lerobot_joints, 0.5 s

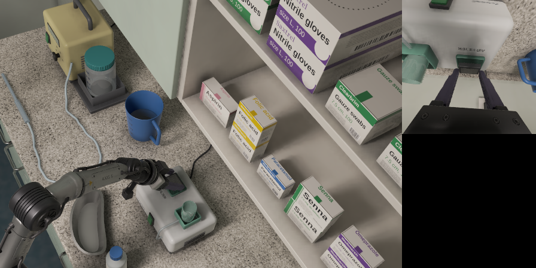R joints -16 -1 28 98 -35 18 47, 500 100 131, 65 0 -76, 1 100 0, 49. Camera 49 -465 1365, 40 44 -81, 84 -53 13
{"j1.pos": -16.2, "j2.pos": -1.3, "j3.pos": 28.2, "j4.pos": 98.3, "j5.pos": -35.3, "j6.pos": 18.4, "j7.pos": 46.7, "grip.pos": 61}

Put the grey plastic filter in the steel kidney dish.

{"j1.pos": -16.2, "j2.pos": -0.9, "j3.pos": 23.7, "j4.pos": 98.1, "j5.pos": -28.8, "j6.pos": 22.3, "j7.pos": 39.8, "grip.pos": 48}
